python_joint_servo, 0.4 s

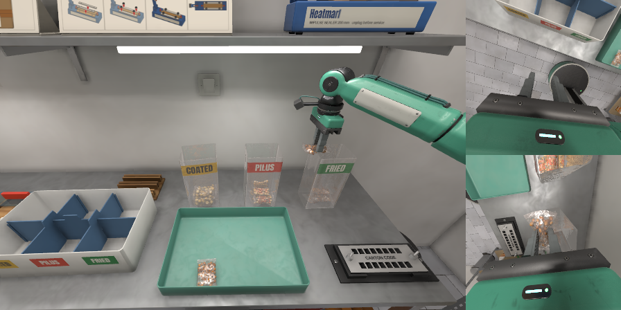R joints 100 54 -86 87 95 -102 -51, 632 -377 1105, -1 0 -100, 100 -9 -1, 19. L joints 134 102 -100 133 102 -112 35, 329 470 1125, 15 0 -99, 2 -100 0, 36. Torso joints 632. Base. Head -9 34. Camera 141 -13 1441, 81 -12 -57, -15 -99 0
right.servo_j([1.743, 0.941, -1.505, 1.516, 1.664, -1.784, -0.892])
right.gripper.move(0.019)
left.servo_j([2.332, 1.777, -1.748, 2.321, 1.782, -1.961, 0.615])
left.gripper.move(0.036)
torso.move(0.632)
base.move(0.000, 0.000, 0.000)
head.move(-0.151, 0.601)

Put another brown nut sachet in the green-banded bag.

right.servo_j([1.741, 0.974, -1.518, 1.336, 1.610, -1.784, -1.104])
